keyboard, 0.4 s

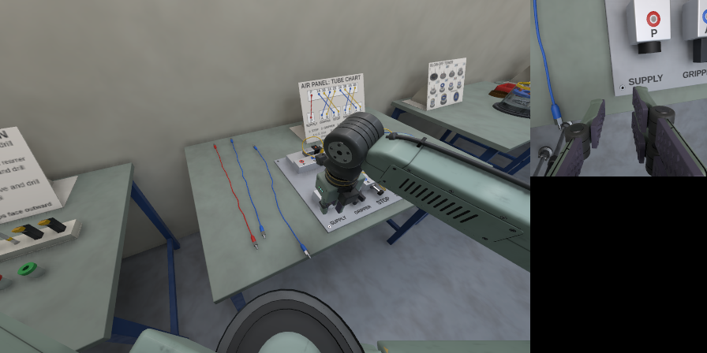R 180 396 293, 15 97 18, 93 -20 30, 26. Base. Camera 1353, 0 69 72, 100 0 0

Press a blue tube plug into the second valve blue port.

> a60 f39 s37 k12 q6 j1
